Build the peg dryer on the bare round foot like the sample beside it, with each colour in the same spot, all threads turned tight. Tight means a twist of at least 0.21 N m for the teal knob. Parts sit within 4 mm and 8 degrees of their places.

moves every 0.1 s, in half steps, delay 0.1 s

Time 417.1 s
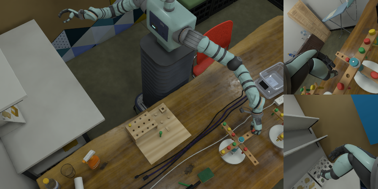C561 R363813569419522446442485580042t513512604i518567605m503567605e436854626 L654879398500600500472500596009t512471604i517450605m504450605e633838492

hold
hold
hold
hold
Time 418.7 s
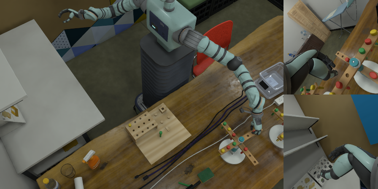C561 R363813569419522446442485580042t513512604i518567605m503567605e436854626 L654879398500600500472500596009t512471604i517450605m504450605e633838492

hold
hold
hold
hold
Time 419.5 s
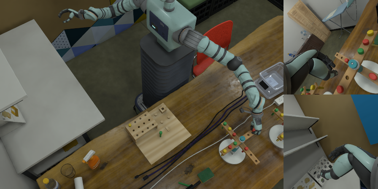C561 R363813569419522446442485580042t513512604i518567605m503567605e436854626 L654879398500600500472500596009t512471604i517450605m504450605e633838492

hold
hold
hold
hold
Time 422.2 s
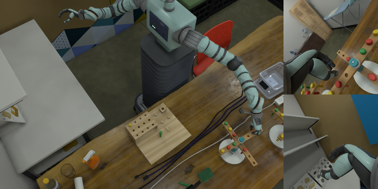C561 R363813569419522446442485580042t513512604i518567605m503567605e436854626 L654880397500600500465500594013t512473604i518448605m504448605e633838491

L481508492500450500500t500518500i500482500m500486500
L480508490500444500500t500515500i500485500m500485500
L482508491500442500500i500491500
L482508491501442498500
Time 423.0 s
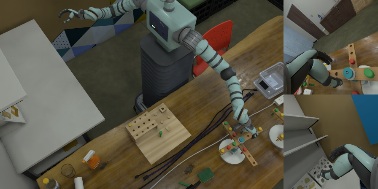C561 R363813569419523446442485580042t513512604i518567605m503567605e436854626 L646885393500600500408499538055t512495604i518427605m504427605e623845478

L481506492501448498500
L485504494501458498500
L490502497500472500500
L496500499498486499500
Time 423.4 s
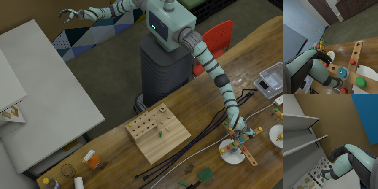C561 R363813569419523446442485580042t513512604i518567605m503567605e436854626 L643887391500600501400500504056t512495604i518427605m504427605e613848467

hold
hold
L499496502500500500500
L499496502
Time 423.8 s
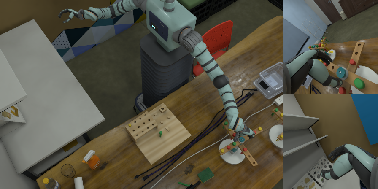C561 R363813569419523446442485580042t513512604i518567605m503567605e436854626 L643887391500600500400500500056t512495604i518427605m504427605e611848466

L499498502
L499510502
L499522502
L499526502
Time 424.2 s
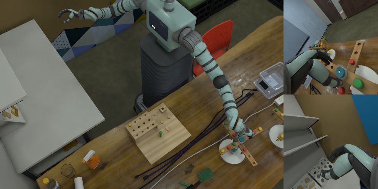C561 R363813569419523446442485580042t513512604i518567605m503567605e436854626 L643889391500600500400500500056t512495604i518427605m504427605e610848465

L501528502
L501526502
L499522504
L499512504
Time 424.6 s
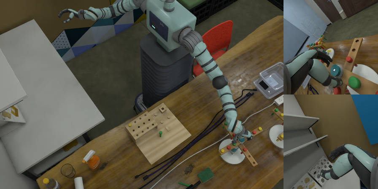C561 R363813569419523446442485580042t513512604i518567605m503567605e436854626 L643896391500600500400500500056t512495604i518427605m504427605e609849465

hold
hold
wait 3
L499496504
hold
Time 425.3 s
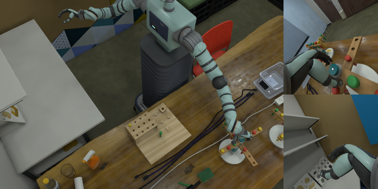C561 R363813569419523446442485580042t513512604i518567605m503567605e436854626 L643897391500600500400500500056t512495604i518427605m504427605e609850465

hold
L499494502
hold
L499496502t500496500i500503500m500503500
Lt500490500i500509500m500508500
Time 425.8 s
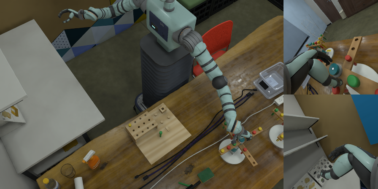C561 R363813569419523446442485580042t513512604i518567605m503567605e436854626 L642897391500600500400500500056t512495604i518427605m504427605e609850466

Lt500487500i500512500m500512500
Lt500488500i500512500m500512500
Lt500490500i500512500m500512500
Lt500490500i500511500m500511500
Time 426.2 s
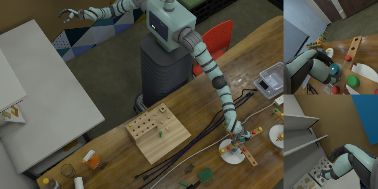C561 R363813569419523446442485580042t513512604i518567605m503567605e436854626 L642897391500600500400500500034t512484604i518437605m504437605e609850466

Lt500499500i501500500m500505500
Lt501496499i500504499m500501499
Lt502484496i499511497m500503498
Lt503474491i499518494m500507497
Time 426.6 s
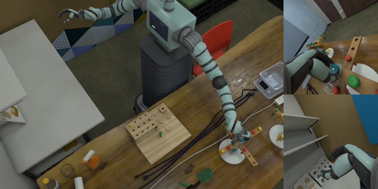C561 R363813569419523446442485580042t513512604i518567605m503567605e436854626 L642897391500600500400500500026t512481605i518442606m503444606e609850466

L499496502500506500500m500508497
L499496502500538500500t503474491i499519494m500509497
L499496502500574500500
L499496504499590502500t502473490i499521493m501509497
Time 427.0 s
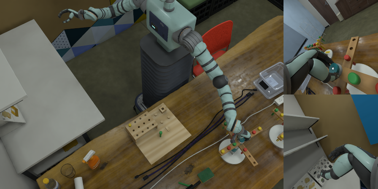C561 R363813569419523446442485580042t513512604i518567605m503567605e436854626 L642897391501600500402501519022t513479604i518442606m503445605e615850473

L499496504499586502500t500472489i500522492
L499496502499554502500t497473489i500523491e537478536
L498496499500520500500t494473489i500524491
L496496499500504500500
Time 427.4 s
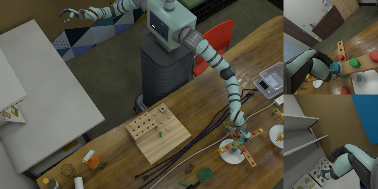C561 R363813570419522446442485580042t513512604i518567605m503567605e436854626 L643897392500600500422500563020t518478604i518442606m503448604e623846480

hold
Lt494473489i497522492m500505498
Lt495474490m500504498
hold
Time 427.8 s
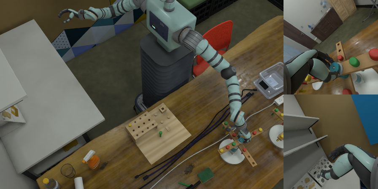C561 R363813569419523446442485580042t513512604i518567605m503567605e436854626 L642897391500600500423500564020t515478604i521442606m503448604e624846481

L500496500500500500500t499487496i499511497m501503499
L498496499500494500500t502500500i502501500m501501500
L498496501500490500500t502501500i502499500m501500500
L498496501500488500500t502502500i501499500m500499500
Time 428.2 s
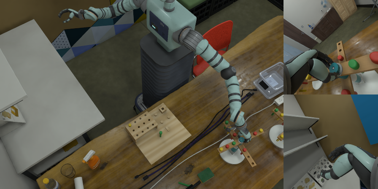C561 R363813569419522446442485580042t513512604i518567605m503567605e436854626 L642897391500600500422500562022t513479604i519442606m503446605e623846480

L499496502500488500500t500501500i501498500m500498500
L499496502500490500500t500502500i501497500m500498500
L499496502500478500500t499507500i500493500m500490500
L500498500500450500500t499509500i498492500m500486500
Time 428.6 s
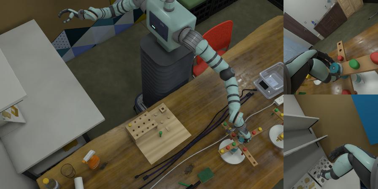C561 R363813569419523446442485580042t513512604i518567605m503567605e436854626 L642897391500600500417500555027t515482605i521439606m503445605e622847479

L500498500500430500500t499507500i498495499m500489500
L498496499500424500500t499503500i498498499
L498496501501440498500m500499500
L498496501501470498500
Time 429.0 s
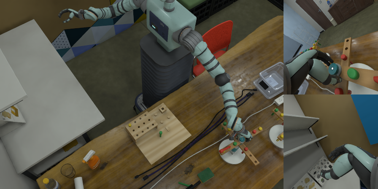C561 R363813569419523446442485580042t513512604i518567605m503567605e436854626 L643897391499600500401499513044t513489605i519433605m503432605e612850469

hold
L503496505
hold
Lt500498500i500502500m500501500
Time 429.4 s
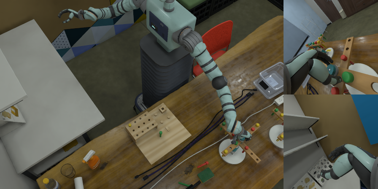C561 R363813569419523446442485580042t513512604i518567605m503567605e436854626 L642897391500600500400500499044t513489605i518432605m503432605e609850466

Lt500492500i500507500m500507500
Lt500488500i500512500m500512500
Lt500488500i500512500m500512500
hold
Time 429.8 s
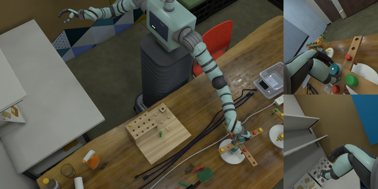C561 R363813569419523446442485580042t513512604i518567605m503567605e436854626 L642897391500600500400500499033t513483605i518438605m503438605e609850466

Lt500496498i499502499m500499499
Lt500485495i499508497m500501498
Lt502474490i499515495m500505497
L499496502500504500500t502474490i499516494m500507497
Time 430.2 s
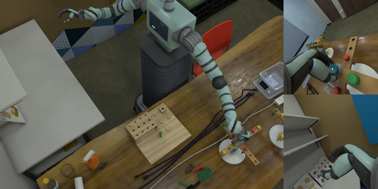C561 R363813569419523446442485580042t513512604i518567605m503567605e436854626 L642897391500600500400500499025t514479604i518442605m503442605e609850466

L499494502500532500500t502474490i499519493m501510497
L499494502500568500500i499520493m501511497e557494560
L499494504500588500500m501510497
L500494506499590502500t499474490i499519494
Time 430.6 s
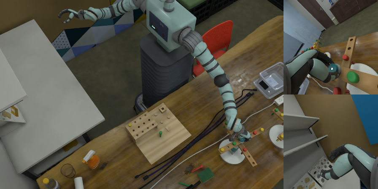C561 R363813569419523446442485580042t513512604i518567605m503567605e436854626 L642897391500600501403500524022t516477604i518442605m503443604e615850472

L498494506498562501500
L497494503498526499500t490475490i500521493m501506498
hold
Lt486476490
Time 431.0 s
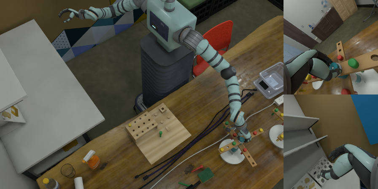C561 R364812569419522446442485580042t513512604i518567605m503567605e436854626 L643897391501600500422500563019t525475603i517441605m503445604e624847481

Lt490479492i499519494m501505498
L498494501499500502500t496492498i499508498m500502499
L498494501499496502500t500501500i499500500m500499500
L498494501500492500500t500501500i500499500
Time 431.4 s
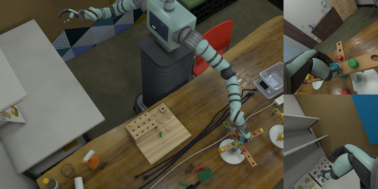C561 R363813569419522446442485580042t513512604i518567605m503567605e436854626 L643897391500600500422500562020t525476603i518441605m503445604e623847480

L496494501500490500500t500502500i500498500m500498500
L496494501500490500500t499502500i500498500m500498500
L498496501500492500500t499505500i500496500m500495500
L500496500500494500500t494511501i500491500m501489500
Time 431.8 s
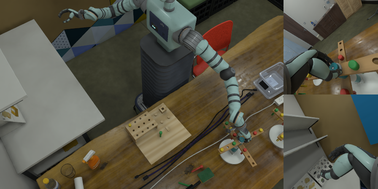C561 R363813569419522446442485580042t513512604i518567605m503567605e436854626 L642897391500600500418500557025t525478603i518438605m502443605e622847479

Lt491510501i500493500m501488500
Lt491507501i500497500m501493501
Lt493503500m500498500
hold
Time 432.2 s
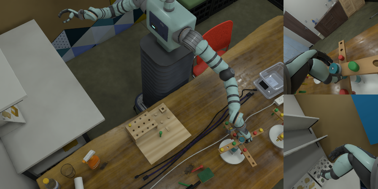C561 R363813569419523446442485580042t513512604i518567605m503567605e436854626 L642897391500600500416500554044t517487605i518431606m503431605e622847479

Lt497501500i500501500m500501500
hold
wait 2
L499494502
L499484502
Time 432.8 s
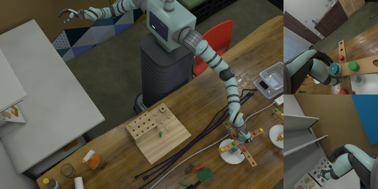C561 R363813569419523446442485580042t513512604i518567605m503567605e436854626 L642897391500600501416500554044t513489605i518432606m503432605e622847479

L499474502
L499472502
L499474502
hold
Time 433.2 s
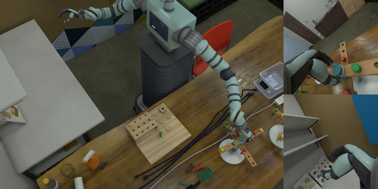C561 R363813569419523446442485580042t513512604i518567605m503567605e436854626 L642892391500600500416500554044t513489605i518432606m503432605e623846479

hold
L498496501
hold
L499496502
R499500502
R499504502
R499508502e500508500 Le506500502
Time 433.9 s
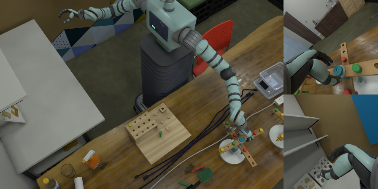C561 R363813569419523446442485580042t513512604i518567605m503567605e436854626 L642891391500600501416500554044t513489605i518432606m503432605e623846479

R499512502e498514501 Le508506502
R499516504e498518501 L499494502e506512502
R499516504e498520499 L500492500e504514499
R498520501e498524499 Le504516499
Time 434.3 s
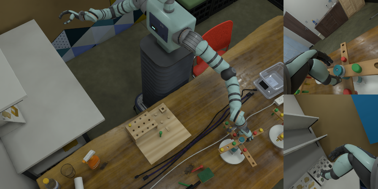C561 R363816569419523446442485580042t513512604i518567605m503567605e436857627 L642891391500600500416500554044t513489605i518432606m503432605e624847479

R498526501e496528499 Le504518499
R499528502e496530501 Le506520500
R499530502e496532501 Le506522500
R499532502e496536499 Le504524499
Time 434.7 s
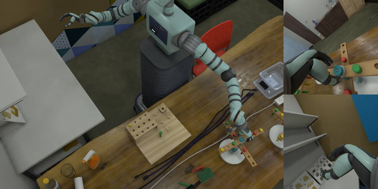C561 R363822569419523446442485580042t513512604i518567605m503567605e435863627 L642891391500600500416500554044t513489605i518432606m503432605e625851479

R499534502e496538499 Le504524499
R499536502e496540499 L499494502e505524497
R499538502e496542501 Le505526497
R499540502e496542501 Le503526497
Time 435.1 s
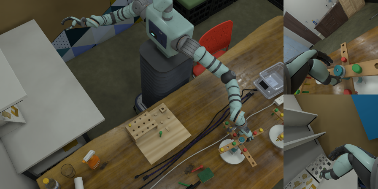C561 R363831569419523446442485580042t513512604i518567605m503567605e435871627 L642891391500600500416500554044t513489605i518432606m503432605e626856478

R498542501e496544501 Le503524497
R499542502e496544501 Le502524494
R499542502e496544501 Le502524494
R499542502e496544501 Le501524496
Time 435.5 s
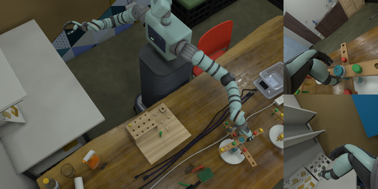C561 R363840569419523446442485580042t513512604i518567605m503567605e434881627 L642891391500600500416500554044t513489605i518432606m503432605e626862477

R499542502e496544501 Le499522496
R499542504e496544501 Le500522494
R499540504e493544502 Le498522493
R499540502e491544502 Le498524493
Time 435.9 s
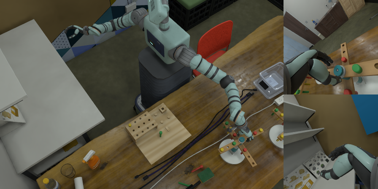C561 R363850569419523446442485580042t513512604i518567605m503567605e433891627 L642891391500600500416500554044t513489605i518432606m503432605e626867476

R499538502e490542499 Le498524493
R499536502e490540499 Le496522493
R501532502500500500500e489538501 Le496520493
R501530502e489536501 L501498502e495520494
